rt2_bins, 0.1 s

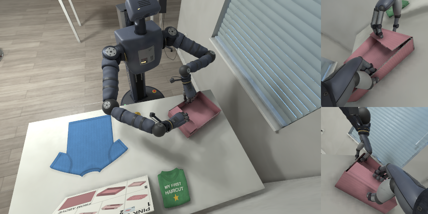R 589 -35 851, -3 47 -88, -7 88 47, 49, tips 15 15 124, 21 81 125, 4 79 124, -12 79 122, -27 81 109. L 482 106 823, 3 0 -100, -100 9 -3, 0, tips 16 -41 124, 22 -54 125, 3 -52 125, -13 -50 120, -27 -49 109. Base. Camera 856 -404 1677, -42 32 -85, 54 84 5

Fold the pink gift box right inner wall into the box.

0 128 128 128 128 128 128 124 128 128 128 128 128 128 128 128 129 128 128 128 128 128 128 128 128 128 128 128 128 255 128 128 128 128 128 128 128 128 128 128 128 128 128 128 128 128 128 128
